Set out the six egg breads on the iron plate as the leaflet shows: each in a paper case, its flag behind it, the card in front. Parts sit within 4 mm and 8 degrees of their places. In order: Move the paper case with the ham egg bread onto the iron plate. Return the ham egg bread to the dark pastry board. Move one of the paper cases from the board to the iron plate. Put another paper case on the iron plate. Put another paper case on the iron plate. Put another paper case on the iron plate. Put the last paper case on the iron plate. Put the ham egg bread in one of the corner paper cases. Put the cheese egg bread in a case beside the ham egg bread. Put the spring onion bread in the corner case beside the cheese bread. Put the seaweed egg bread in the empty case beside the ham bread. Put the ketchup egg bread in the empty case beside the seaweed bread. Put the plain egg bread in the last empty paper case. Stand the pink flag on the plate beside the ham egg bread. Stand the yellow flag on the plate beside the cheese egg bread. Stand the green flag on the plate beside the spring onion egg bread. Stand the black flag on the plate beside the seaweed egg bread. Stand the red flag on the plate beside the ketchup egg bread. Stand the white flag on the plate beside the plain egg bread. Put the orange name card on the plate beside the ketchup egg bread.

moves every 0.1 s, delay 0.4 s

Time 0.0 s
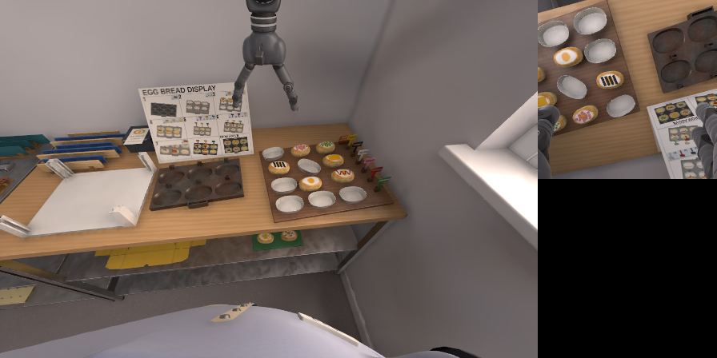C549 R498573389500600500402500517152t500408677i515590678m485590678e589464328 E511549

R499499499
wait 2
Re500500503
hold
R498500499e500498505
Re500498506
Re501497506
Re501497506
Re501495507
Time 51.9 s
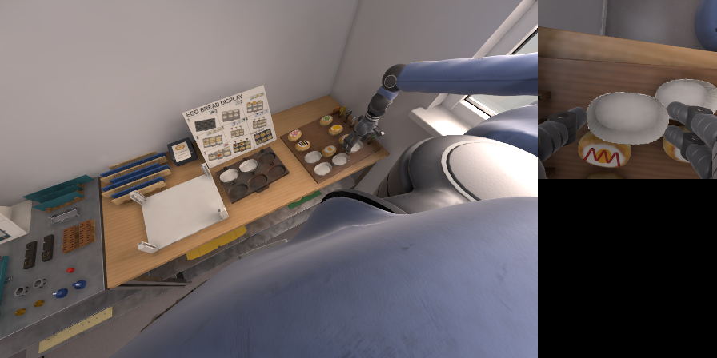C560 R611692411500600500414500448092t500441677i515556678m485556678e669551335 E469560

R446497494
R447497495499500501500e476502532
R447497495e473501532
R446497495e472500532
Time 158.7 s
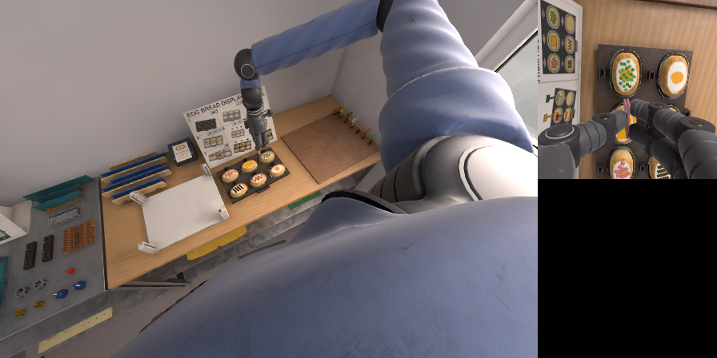C561 R485676395504600493552492415000t500489676i515510678m485511678e581547401 E469560

R450504481
R453504482
R464503485e466506498
R476501490e477502498
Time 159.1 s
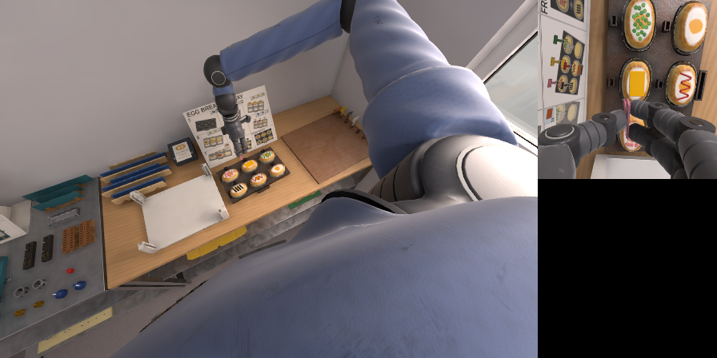C561 R463677387505600493553492415000t500489676i515510678m485511678e558549404 E469560

R488500494
R496499497
hold
hold
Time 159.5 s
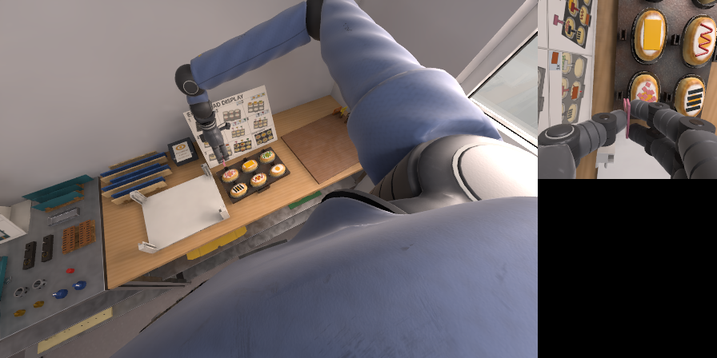C561 R444680379505600493553491416000t500489676i515510678m485511678e538553404 E469560

hold
hold
R500500498
hold
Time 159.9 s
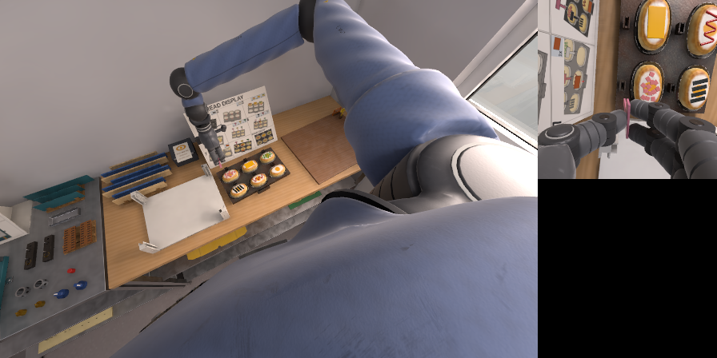C561 R440681378504600493553492415000t500489676i515510678m485511678e535554404 E469560

R500499499
hold
hold
hold
R502500501500501500500
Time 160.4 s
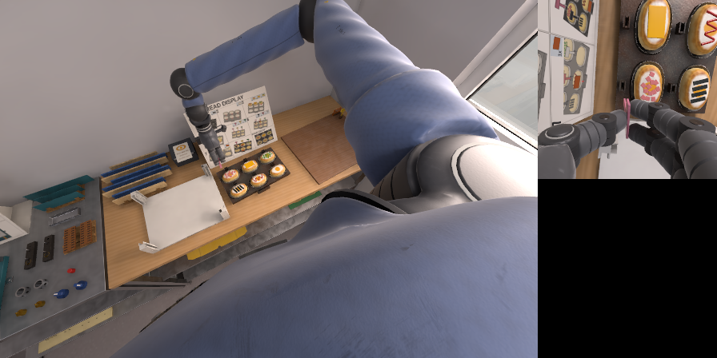C561 R441681378504600493553492415000t500489676i515510678m485511678e535554404 E469560

R505501505
R507502505500501501500
R507504504
R507505503
R505505501
R502504500
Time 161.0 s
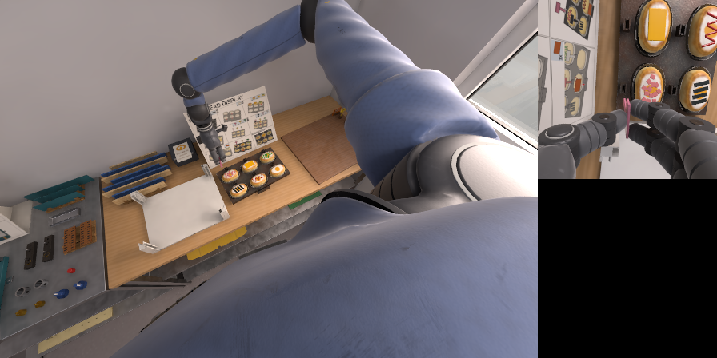C561 R442682380504600493552492415000t500489676i515510678m485511678e536554404 E469560

R501504500
R500505499
R500505499
R500507499
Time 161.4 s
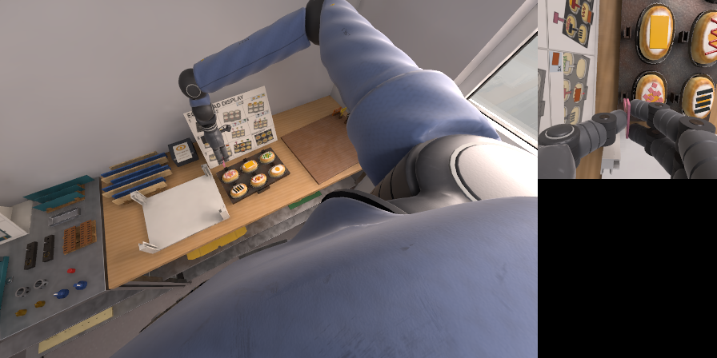C561 R444684382503600493552492415000t500489676i515510678m485511678e539556404 E469560

R500508498
R500508498
R500506498
hold
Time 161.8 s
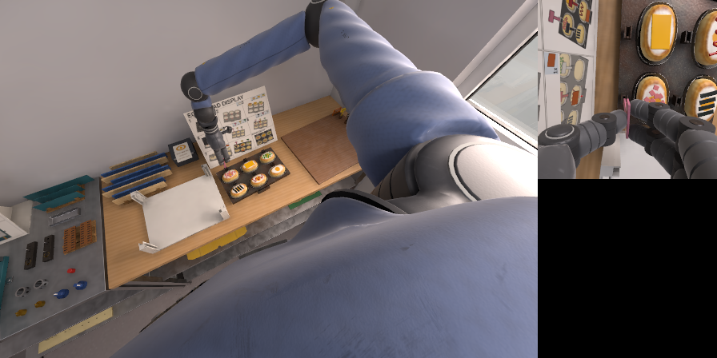C561 R445687382503600493552492415000t500489676i515510678m485511678e540557404 E469560

R500499498
hold
hold
Rt500505498i500495498m500496498
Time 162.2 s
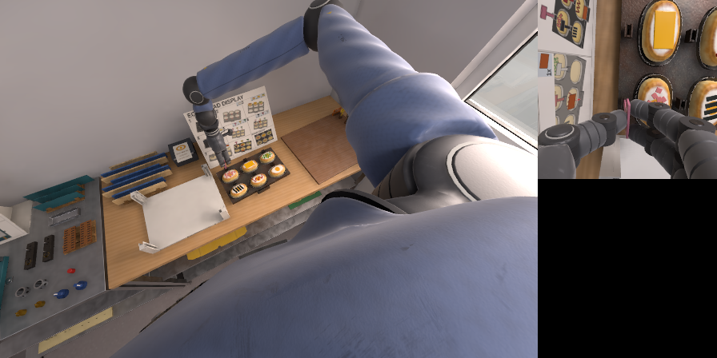C561 R445691382503600493552492415000t500489676i515510678m485511678e539560403 E469560

Rt500502499i500498499m500499499
Rt500499500i500501500m500501500
Rt500498500i500502500m500502500
Rt500497500i500504500m500503500
Rt500496500i500504500m500504500
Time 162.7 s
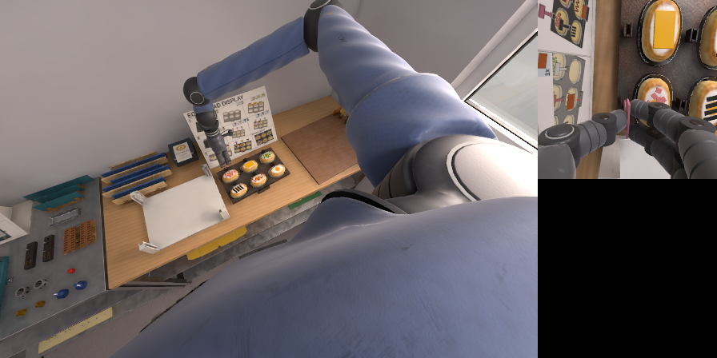C561 R445691382503600493552492415000t500489676i515510678m485511678e539560404 E469560

Rt500494500i500504500m500504500
Rt500496500i500503500
hold
hold
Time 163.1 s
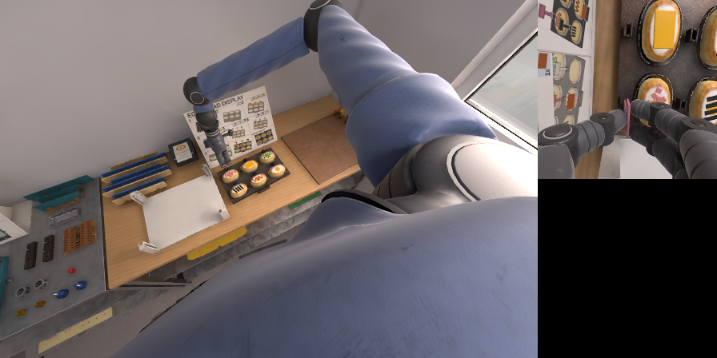C561 R445691382503600493552492415003t500487677i515512678m485513678e539560404 E469560

R500497498
R500489498
R500481499t500498500i500502500m500502500
R505481502
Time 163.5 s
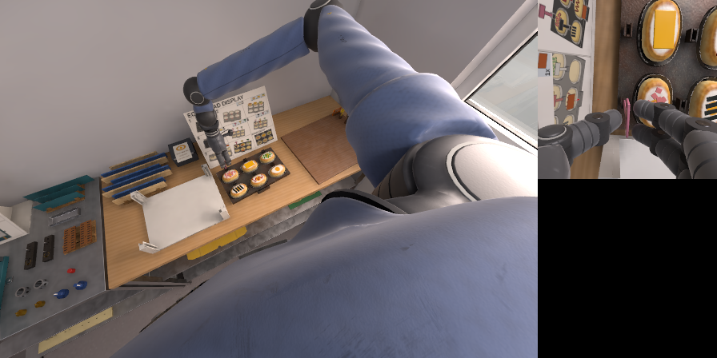C561 R445691382503600493552492415012t500482677i515516678m485517678e539560404 E469560

R512487506
R522492512e523493501
R532496518e531491501
R540498522
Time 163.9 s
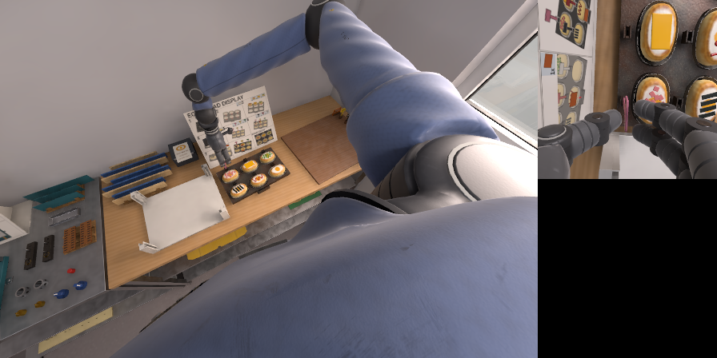C561 R445687382503600493552492415013t500482677i515517678m485517678e540558404 E469560

R544499523
R546498525
R546499525
R545499525e540495494
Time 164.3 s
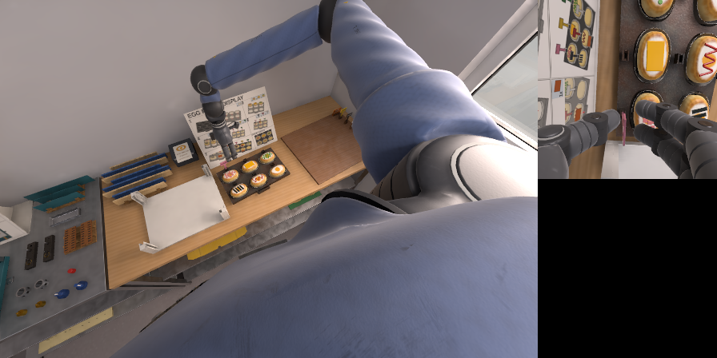C560 R454683388503600493552492415016t500480677i515519678m485519678e550554404 E469560

R546500525
R546499525
R546500525
R546499526e535498490
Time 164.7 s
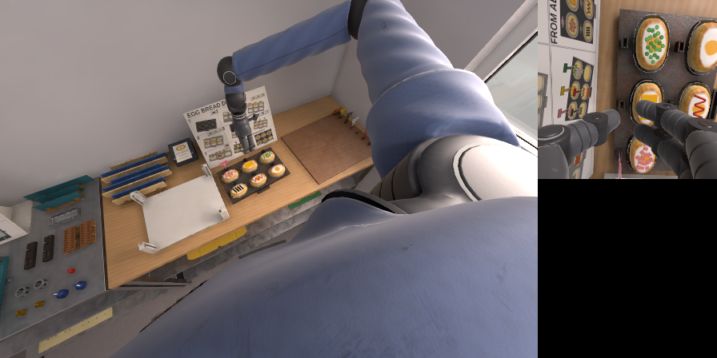C561 R474683399503600493552492415016t500480677i515519678m485519678e570552403 E469560

R547499526e533497490
R546498525e532498489
R546498525e530498489
R546499525e527497489
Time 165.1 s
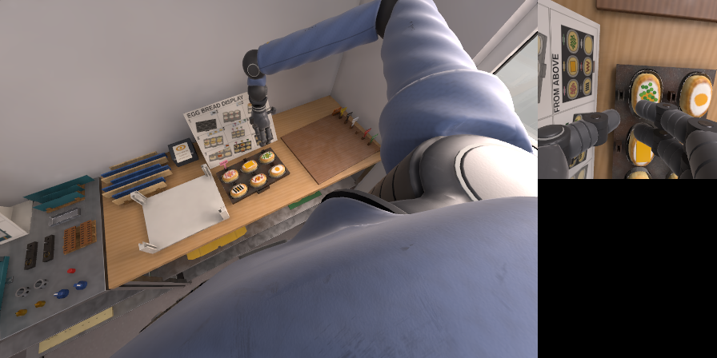C561 R494684411503600493552492415016t500480677i515519678m485519678e588551399 E469560

R545500525
R545499526
R546499525
R546498525
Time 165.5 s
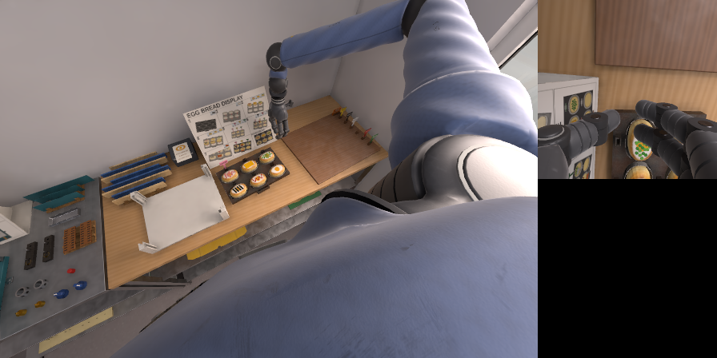C561 R515684423503600493552492415016t500480677i515519678m485519678e602549394 E469560

R546498525e516498492
R545499525
R545499525
R545499525
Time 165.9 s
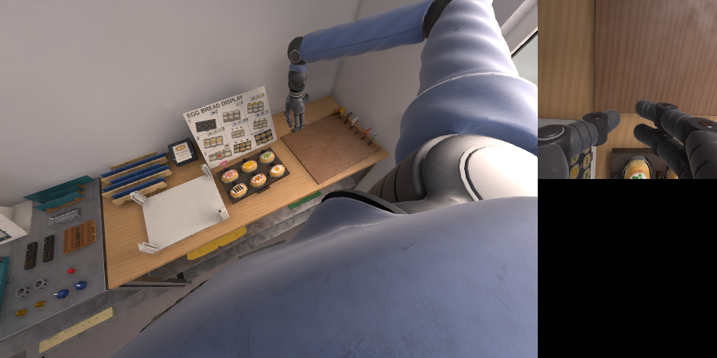C561 R535684435503600493552492415016t500480677i515519678m485519678e614548388 E469560

R546498525
R546499525e503501497
R546499525
R545498525
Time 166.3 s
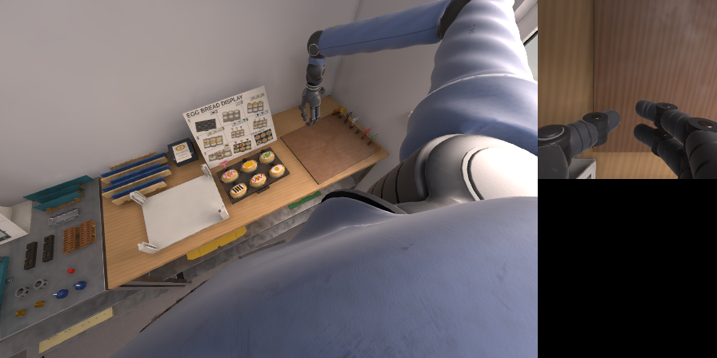C561 R555684447503600493552492415016t500480677i515519678m485519678e621548384 E469560

R545498525
R545498525e492505505
R546499525e488505507
R545499525e484506510
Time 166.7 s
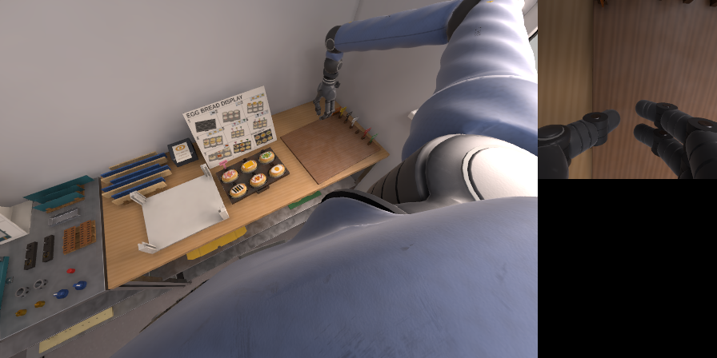C561 R576684459503600493552492415016t500480677i515519678m485519678e624548382 E469560

R541498523
R532497518
R522498511
R511497505
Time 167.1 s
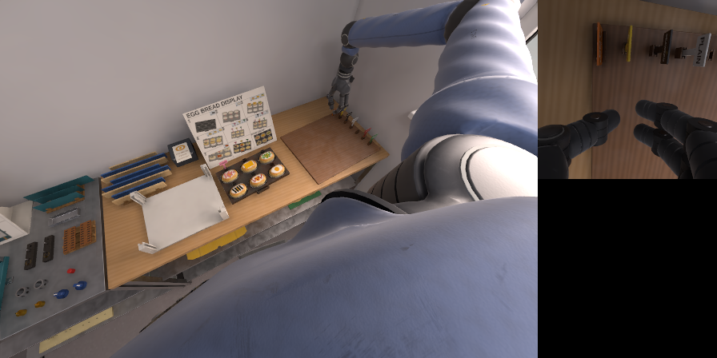C561 R596685471503600492552492415016t500480677i515519678m485519678e623549383 E469560

hold
hold
hold
R501507499
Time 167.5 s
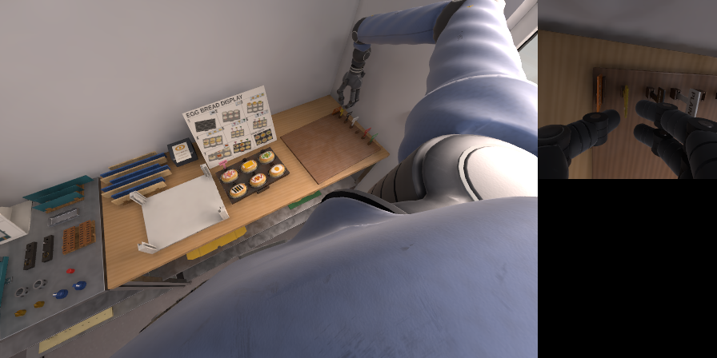C561 R611684480504600493552492415016t500480677i515519678m485519678e618551385 E469560

R502515499
R501516499
R500512499
R499505498501501500500
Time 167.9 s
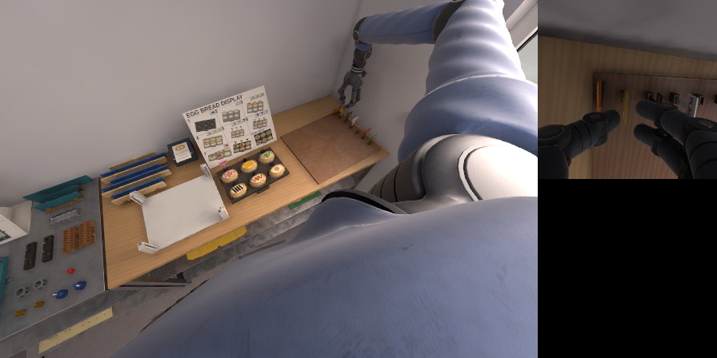C561 R612684481504600493552492415016t500480677i515519678m485519678e618551386 E469560

hold
hold
R500498498t500505500i500496500m500496500
Ri500495500
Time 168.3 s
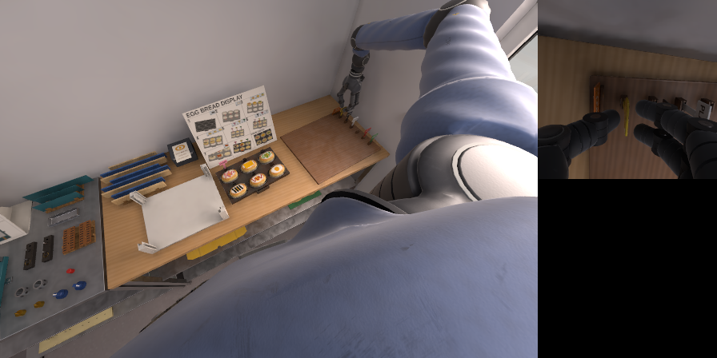C561 R612691481504600493552492415016t500480677i515519678m485519678e615555387 E469560

Rt500505500i500495500m500496500
Rt500505500i500495500m500495500
Rt500505500i500495500
Rt500505500i500495500m500495500
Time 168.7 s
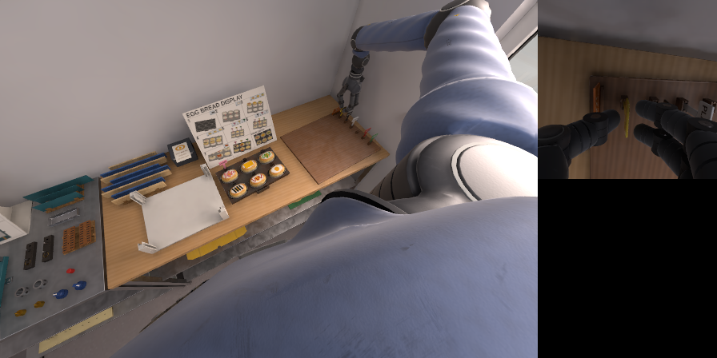C561 R612692481504600494551492414015t500481677i515518678m485518678e616555387 E469560

Rt500504500i500495500m500495500
Rt500502499i500498499m500499499
Rt500505497i500497498m500497498
Rt500508496i500495497m500496497
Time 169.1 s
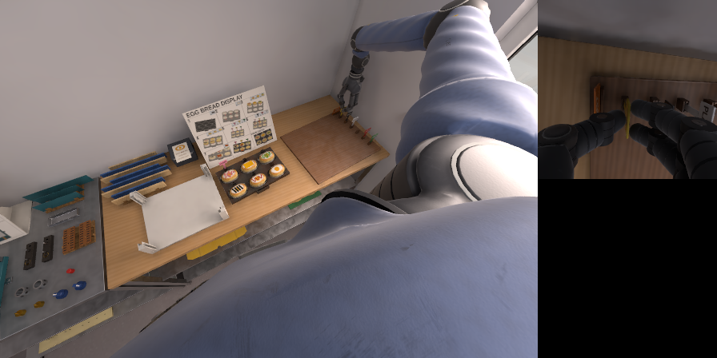C561 R612692481504600493551492414002t500488677i515512678m485513678e616555386 E469560

Rt500508496i500494497m500494498
hold
hold
R500497497
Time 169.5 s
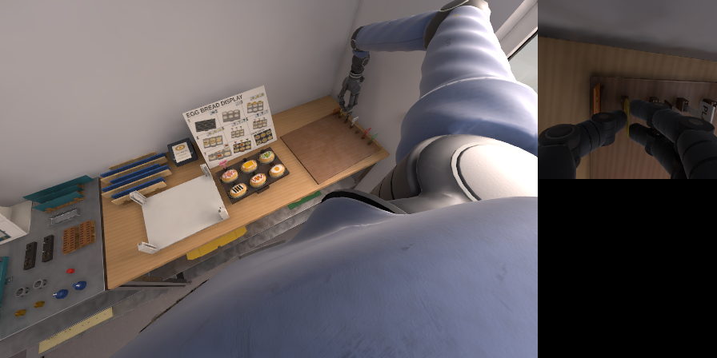C561 R612692481504600493551492414000t500489677i515510678m485512678e616555387 E469560

R500496497
hold
hold
hold
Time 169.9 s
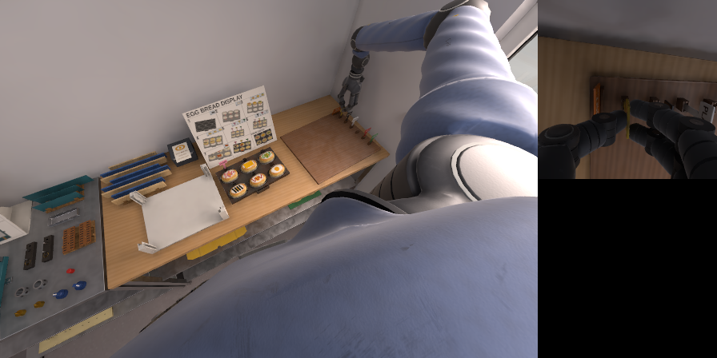C561 R612692481504600493551492414000t500489676i515510678m485511678e616555386 E469560

R499489498
R499481498
R498478497
R496481495
R489487492
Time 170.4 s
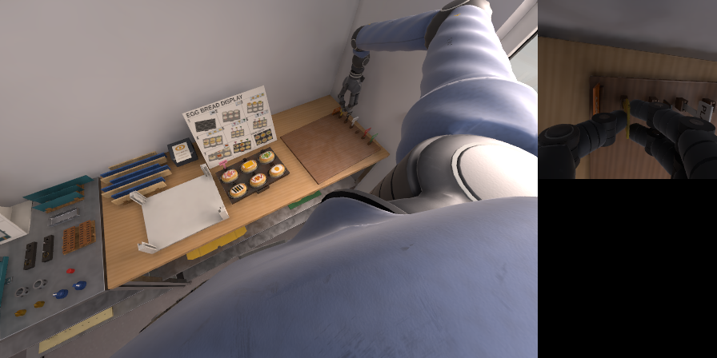C561 R612691481504600494551492414000t500489676i515510678m485511678e616555386 E469560

R481494487
R470497481
R461497476e502495500
R456496473e501496500
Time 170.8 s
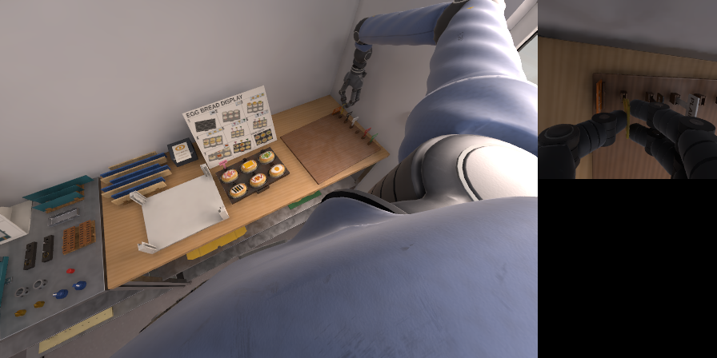C561 R611684480504600494551493414000t500489676i515510678m485511678e619550385 E469560

R454496472499499500500e498500502
R455497472e497503503
R454497473e495501504
R454497472e494500505
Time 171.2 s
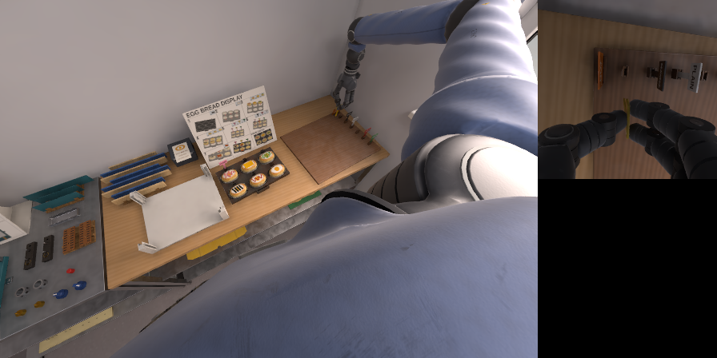C561 R599683473504600494551493414000t500489676i515510678m485511678e623548382 E469560

R455497472e492500506
R454498472
R454497473
R454497472
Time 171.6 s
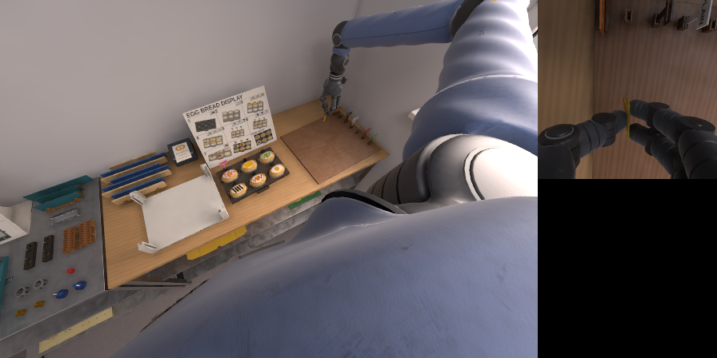C561 R579682461505600494552492415000t500489676i515510678m485511678e625547382 E469560

R454497472
R454497473e482500511
R453497472e479498512
R454496473
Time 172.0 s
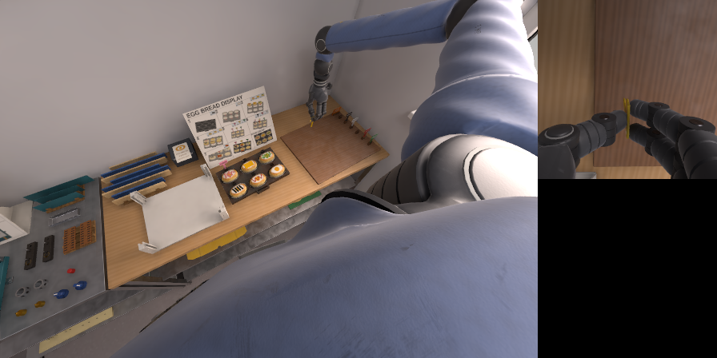C561 R559682450505600494552492415000t500489676i515510678m485511678e622547383 E469560

R453496472
R455497473
R455498472499499500500e473502514
R454497473e470502514
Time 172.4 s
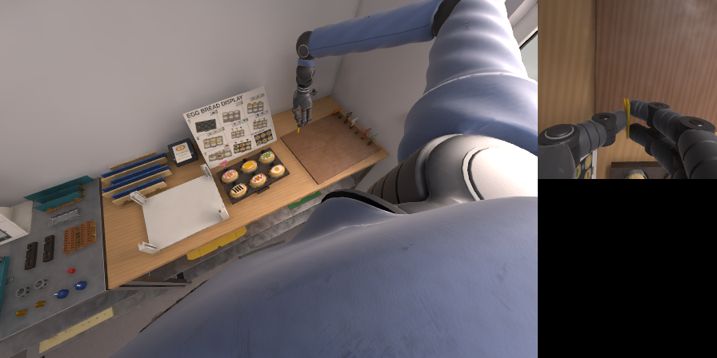C561 R539682438504600493552492415000t500489676i515510678m485511678e615546387 E469560

R453496473e469502513
R455497473500500500500e469504512
R455497472e468505511
R454498472e465505511
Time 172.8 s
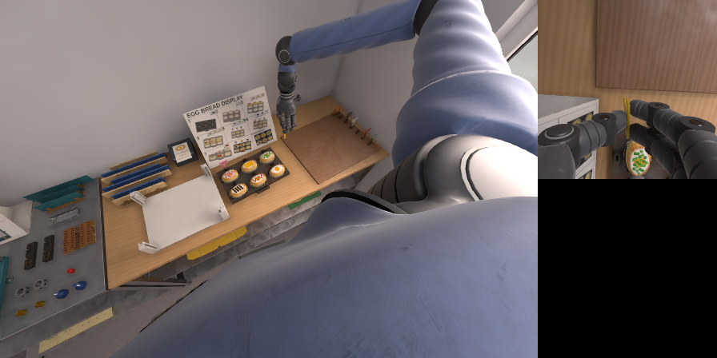C561 R519681426504600493552492415000t500489676i515510678m485511678e605547393 E469560

R454498473e463505511
R454499472e461505510
R454500472e461506508
R455500473e460505507
